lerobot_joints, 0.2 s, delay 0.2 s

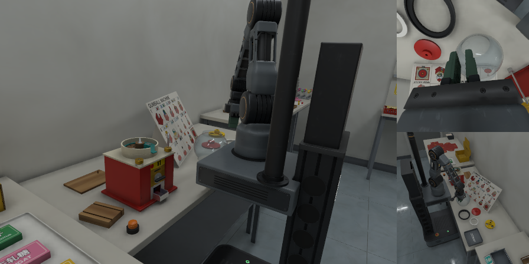R joints 52 5 140 7 35 -93, 244 -217 164, 5 4 -100, -58 82 1, 13. Torso joints 475. Base. Camera -221 855 464, 50 -82 -29, -85 -53 5
{"j1.pos": 52.2, "j2.pos": 5.0, "j3.pos": 140.3, "j4.pos": 6.6, "j5.pos": 35.1, "j6.pos": -92.7, "grip.pos": 14, "t1.pos": 475.1, "forward.pos": 0.0, "left.pos": 0.0, "turn_left.pos": 0.0}

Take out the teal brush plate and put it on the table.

{"j1.pos": 38.9, "j2.pos": -12.1, "j3.pos": 144.7, "j4.pos": 9.5, "j5.pos": 45.4, "j6.pos": -73.6, "grip.pos": 14, "t1.pos": 475.1, "forward.pos": -0.1, "left.pos": 0.0, "turn_left.pos": 0.0}
